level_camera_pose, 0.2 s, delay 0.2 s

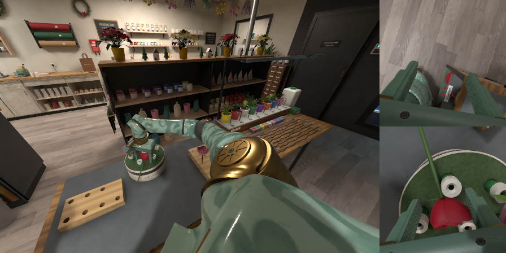R -236 495 465, -7 100 0, -98 -7 16, 64. L -398 284 -190, -29 94 -20, -56 0 83, 71. Base. Head -66 32. Camera 617, 0 54 84, 100 0 0
R441624366493600500402493516064 L401571203471594480444500583071 B500500500 E500500

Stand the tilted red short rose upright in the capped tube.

R441626366493600500402493516064
